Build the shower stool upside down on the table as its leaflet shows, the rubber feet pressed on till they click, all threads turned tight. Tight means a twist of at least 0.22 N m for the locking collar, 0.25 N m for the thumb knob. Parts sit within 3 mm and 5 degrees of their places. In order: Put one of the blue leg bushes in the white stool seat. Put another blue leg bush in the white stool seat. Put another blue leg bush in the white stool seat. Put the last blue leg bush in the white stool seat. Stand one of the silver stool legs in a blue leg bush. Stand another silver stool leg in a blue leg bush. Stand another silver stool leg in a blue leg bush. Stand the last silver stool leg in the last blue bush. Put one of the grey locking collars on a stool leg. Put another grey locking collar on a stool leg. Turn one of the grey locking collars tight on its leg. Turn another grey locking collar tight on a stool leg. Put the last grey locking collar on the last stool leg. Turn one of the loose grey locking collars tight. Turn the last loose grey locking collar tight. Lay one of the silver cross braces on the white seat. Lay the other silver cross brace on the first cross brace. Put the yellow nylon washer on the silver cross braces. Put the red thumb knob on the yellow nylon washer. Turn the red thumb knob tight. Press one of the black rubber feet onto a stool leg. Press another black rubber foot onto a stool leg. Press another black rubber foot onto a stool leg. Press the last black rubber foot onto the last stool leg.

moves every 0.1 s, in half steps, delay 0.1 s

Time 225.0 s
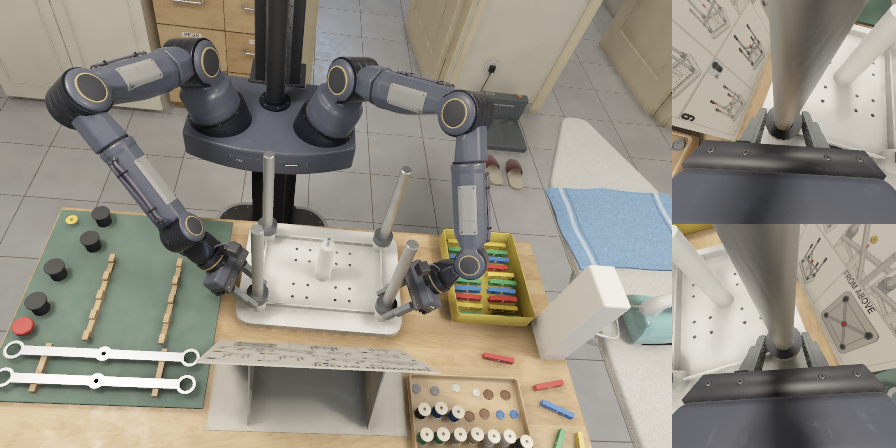C552 R489747383568570478469500405049e399657431 L560747382429570491487500599049e588653447

R496500500502558500500 L500500504498560498500
R496500502500538500500 L500500502498540498500
R496500502500512500500 L500500502500514498500
R498498504502484500500 L498498502500486498500
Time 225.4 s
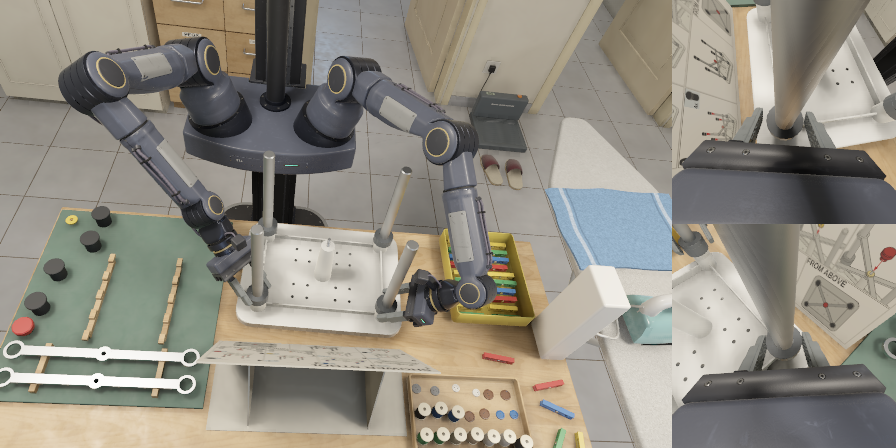C552 R488747383555570455437499423058e408647431 L560747382431570518525500597060e582665438

R502498504502454500500 L498496500498456500500
R504498506500428500500 L498498498498430500500e530430551
R500498506500412500500e460574489 L500498496500410500500
R496498506500402500500 L502496494500400500500
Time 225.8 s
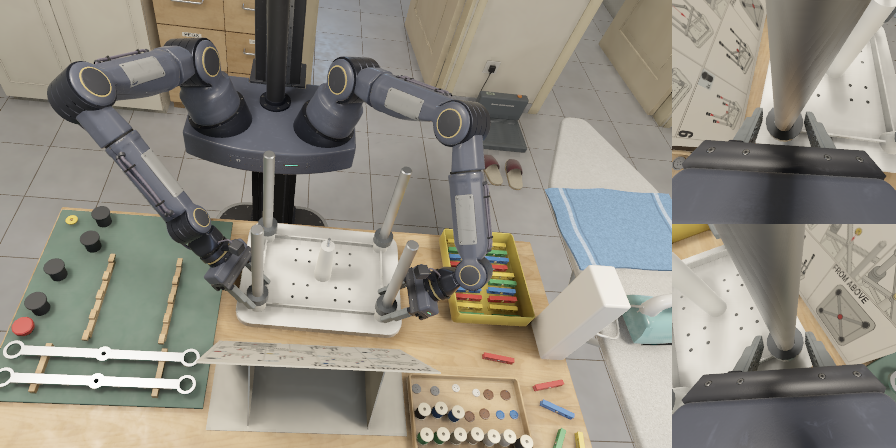C552 R489747384567571478470500405060e401653432 L559747382430571492488500599060e586657444

R498498508500398500500 L504496496500398500500
R498500510500404500500 L504498496500404500500
R498498510502418500487 L504500500500418500487
R498498508502440500500 L506500504500440500500
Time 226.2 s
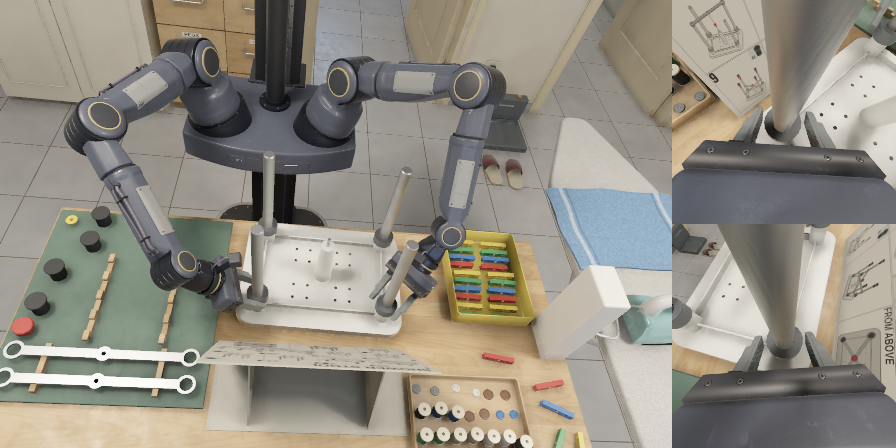C552 R488747384565571527539499408060e405669426 L560747380452570447426500567060e592644457

R500498508500466500500 L504498504500464498500
R500498506500484500500
hold
R500498502500500500496 L496498502500500500497
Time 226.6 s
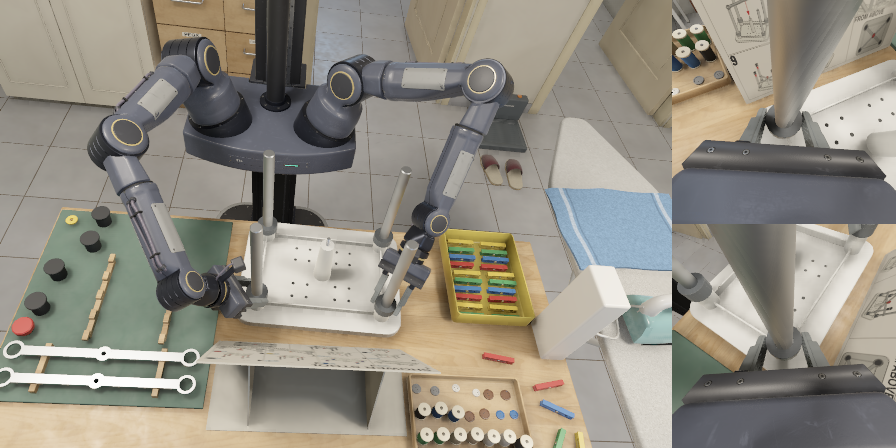C552 R488747385557571541559500419050e415675422 L561747381466571438413500549050e601647466

hold
hold
hold
R500498502500510500500 L496500502500510500500
R500500502500524500500 L496500502500524500500
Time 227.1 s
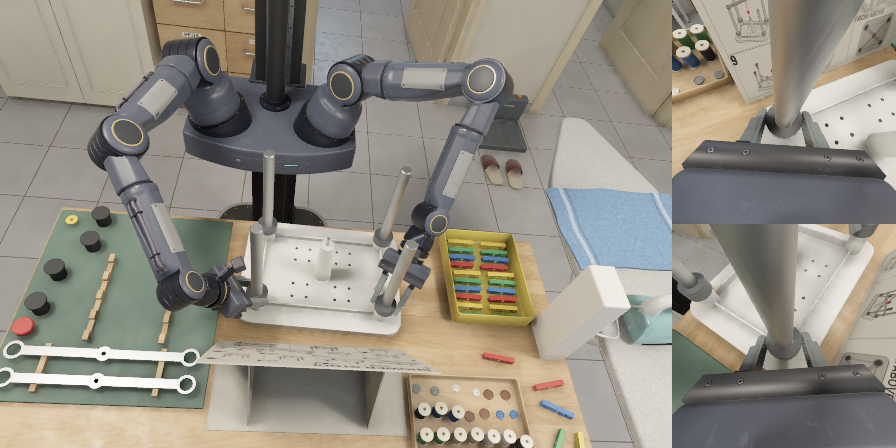C552 R488747385557571541558500419049e415675422 L561747381466571438413500549049e601647466

R502500500500542500500 L494498500500542500500
R502500498500560500500 L492498502500560500500
R502500498500576500500 L492498502500578500500
R502500496500584500500 L492498504500588500500
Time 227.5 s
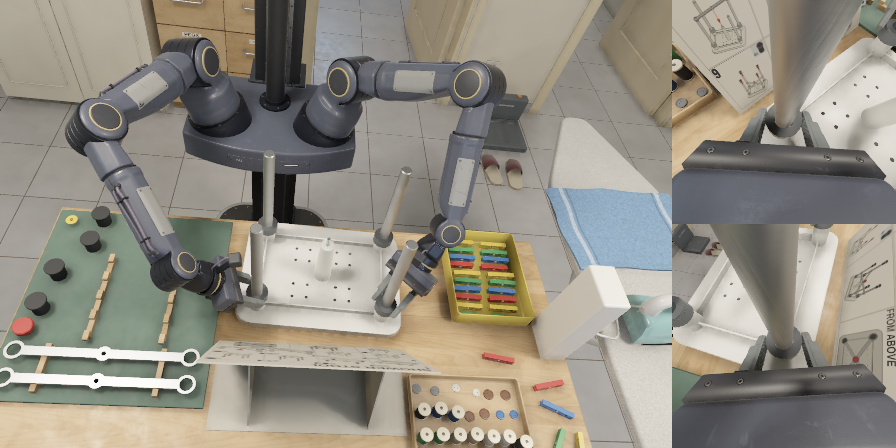C552 R488747384568571519527500404049e406669426 L561747381447571453434500575049e592643458

R502500496500590500500 L492498506500594500500e472560433
R500500496500588500500 L494500508500592500500e468572431
R500500498500580500500 L494500506498584500500e466576435
R498500498500568500511 L496500504498572500511
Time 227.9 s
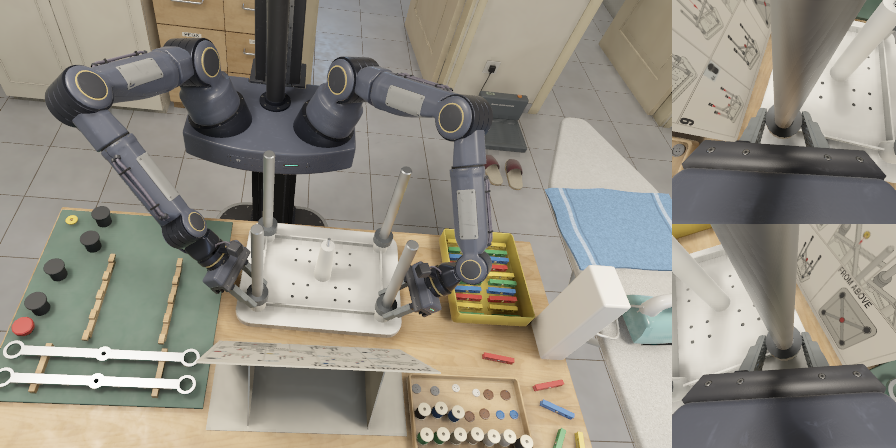C552 R488747383566571474463500407049e400656432 L560747382429571496494499600049e587654445

R498500500500548500500 L496500504498550500500
R498500500500528500500 L496498502498530500500
R500500500500500500500 L496498500498502500500
R500500502500474500500 L498498500498474498500
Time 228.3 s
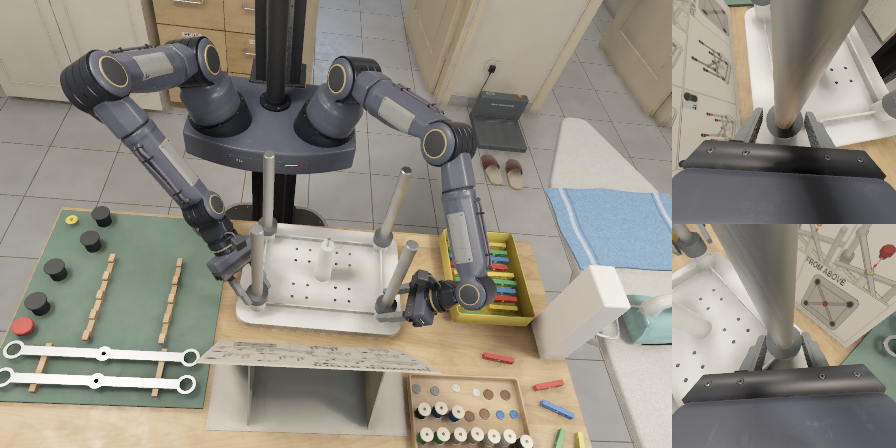C552 R488747383555571455436500423049e409646432 L560747383431570519526500597060e581665437

R502500504500442500500 L500498498498444498500
R502500506500420500500e440574494 L500498496500420500500
R498498504500406500500 L500498494500404502500
R498496506500398500500 L500496494498398500500
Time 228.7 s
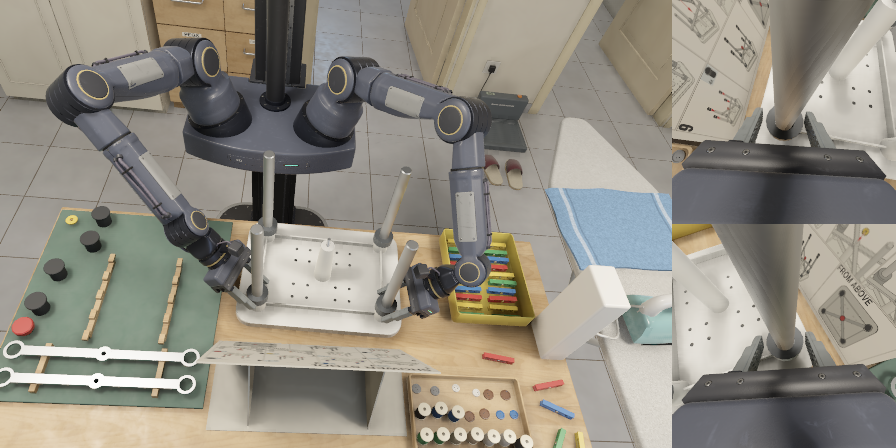C552 R489747384569571483476500403060e400655431 L560748382430571487481500598060e586655444

R496498508500400500500 L504496496500400500500e522442563
R496498510500408500486 L506498498500406500487
R498500508500426500500 L506500502500424500500
R500498506502452500500 L506500504500452498500
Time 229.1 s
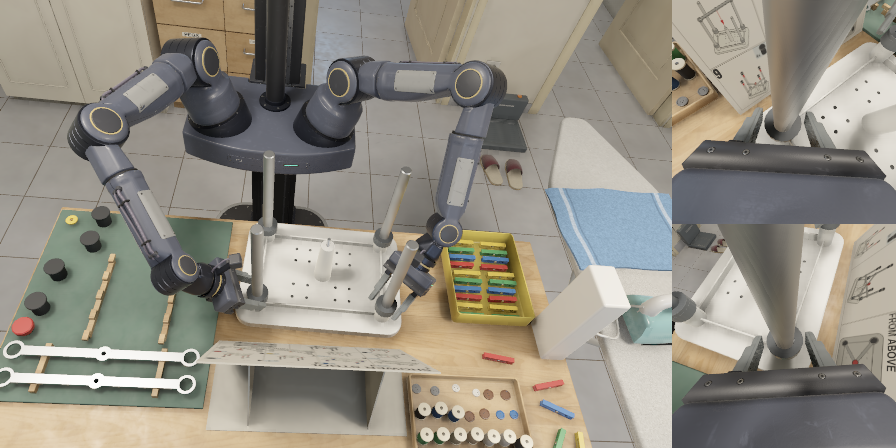C552 R488747384564571531544499410060e406671425 L560747380455570445422500563060e593643458

R500498506502480500500 L502500504500482498500
R500498504500508500500 L498500502500508500500
R500498502500536500500 L494498502500536500496
R502498500500556500496 L492498502500556500500
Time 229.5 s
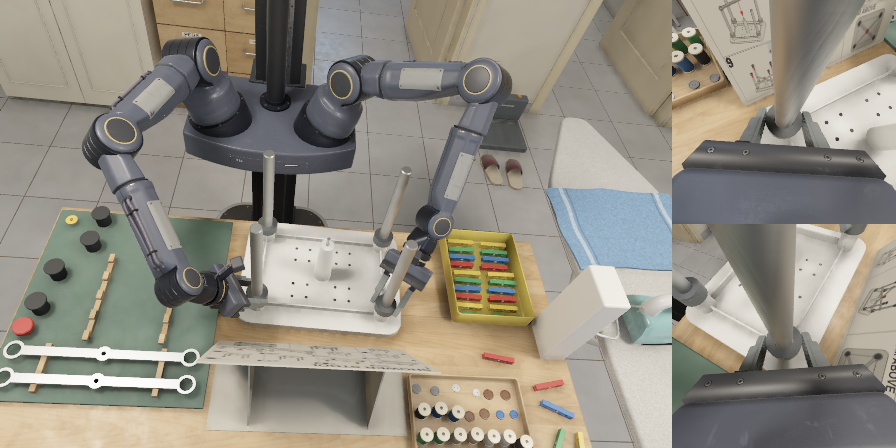C552 R488747385561571536551500414050e412675423 L561748381460571441417500556050e598645463

R502500498500574500500 L492496502500574500500
R502500498500584500500 L492496504500588500500
R502500498500588500500 L492498506500592500500e470556433
R500500498500590500500 L494498508500592500500
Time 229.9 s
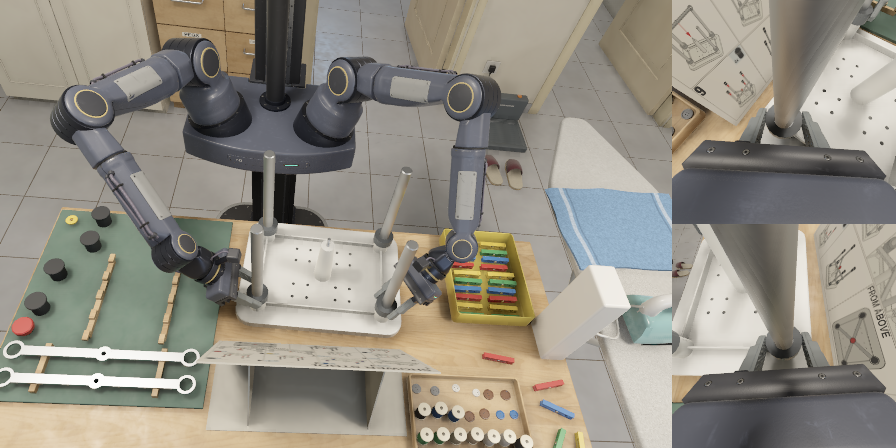C552 R488747384571571499498500400049e399665429 L560748381435571471459500591050e590647452

R500500498500584500500 L494498508500588500500
R498500498500570500511 L496498506498576500511
R496498498500552500500 L496498504498556500500
R496498500500534500500 L496498502498534500500
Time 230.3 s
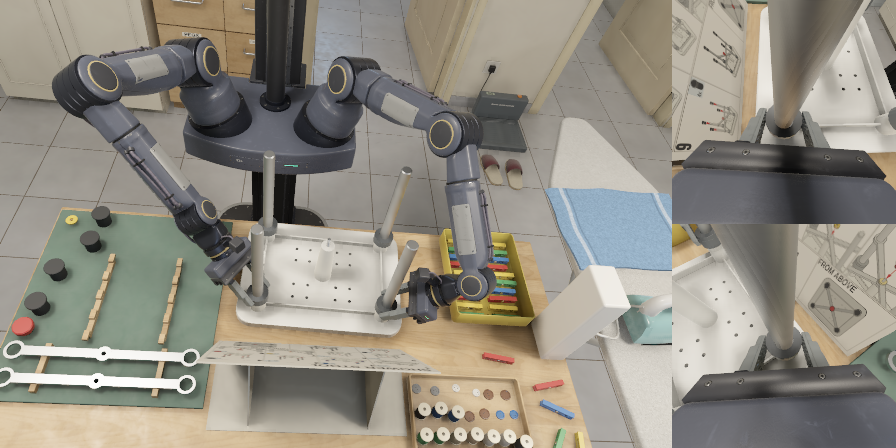C552 R488747383559571460444500417049e405650432 L560748383430570512516500599050e583661440

R498498500500506500500 L496498502498508500500
R502498502500478500500 L498498500500482500500
R502500504500448500500 L498498498500450498500
R502500506500422500500e430578496 L498498498500422500500
